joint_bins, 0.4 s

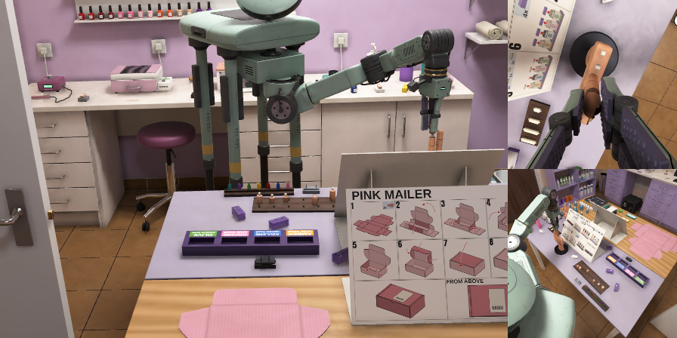R joints -51 113 77 64 74 111 83, 785 158 259, 0 0 -100, -98 21 0, 17. Torso joints 600. Base. Camera 1973 -1147 830, -80 47 -38, 52 86 -4

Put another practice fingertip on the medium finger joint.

126 125 129 133 129 125 126 0 128 128 128 128
